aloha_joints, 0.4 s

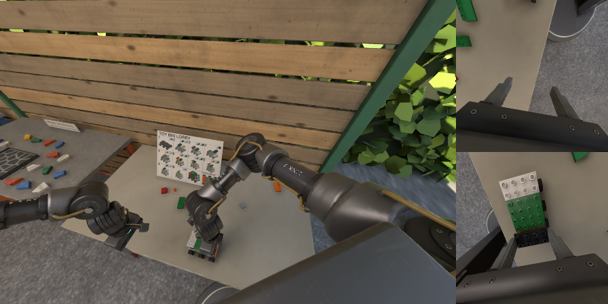R joints 73 -1 -119 106 -67 -24 -38, 326 -30 102, 0 0 -100, 82 -58 0, 63. L joints 82 35 -116 111 -64 -16 38, 428 250 151, 0 0 -100, -82 57 0, 77. Torso joints 896. Base. Camera 128 -27 815, 68 -24 -70, -33 -94 0
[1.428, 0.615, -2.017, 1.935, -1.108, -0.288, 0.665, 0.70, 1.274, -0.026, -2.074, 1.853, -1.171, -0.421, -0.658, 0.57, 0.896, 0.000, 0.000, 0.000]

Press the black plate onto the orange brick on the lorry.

[1.428, 0.615, -2.017, 1.935, -1.108, -0.288, 0.665, 0.70, 1.256, -0.017, -2.087, 1.838, -1.155, -0.438, -0.681, 0.47, 0.896, 0.000, 0.000, 0.000]
